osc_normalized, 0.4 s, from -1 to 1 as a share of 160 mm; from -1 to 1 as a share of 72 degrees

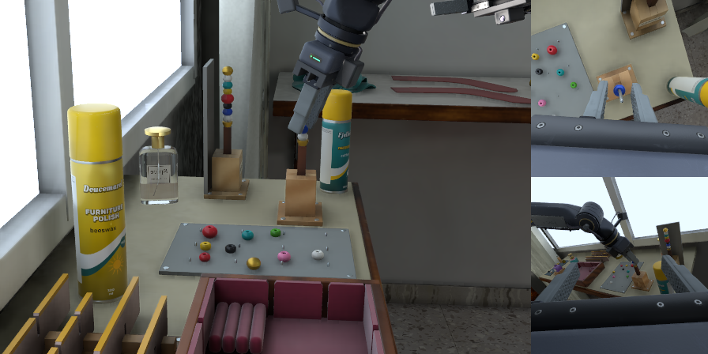R 278 -302 310, 84 54 -7, 50 -82 -28, 110. L 530 -139 145, 33 -16 -93, -44 -90 -1, 31. Camera 561 888 374, 2 -96 -29, -100 -3 2

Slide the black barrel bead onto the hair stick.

[0.000, 0.000, 0.000, 0.000, 0.000, 0.000, -1.00, -0.089, 0.233, 0.058, -0.004, 0.000, 0.031, 0.55]
